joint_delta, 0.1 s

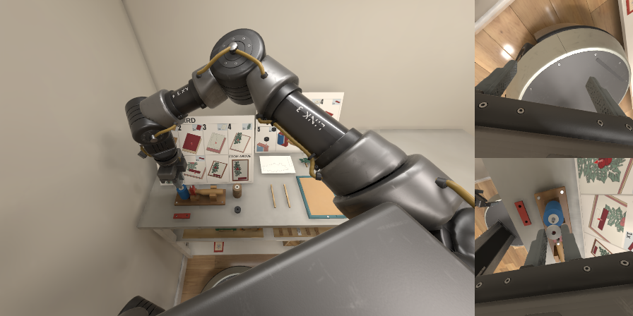R joints 106 -11 -118 83 -61 20 -64, 500 50 950, -1 -1 -100, 93 -36 0, 23. L joints 18 -9 138 45 13 -39 -122, 114 251 378, 12 -23 -97, 36 -89 26, 110. Torso joints 751. Head -22 49. Camera 122 -27 1445, 61 -25 -75, -37 -93 0

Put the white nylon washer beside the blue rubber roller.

R480489489482509486496496 L500500500500499499500500
